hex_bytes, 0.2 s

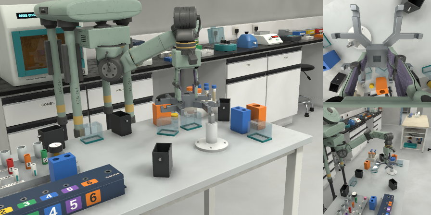R 71 309 1160, 0 100 0, -98 0 -22, 44. Base. Camera 1302, -1 29 96, 100 4 0

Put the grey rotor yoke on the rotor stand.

86359A77B8057FA4E6BD4800800800
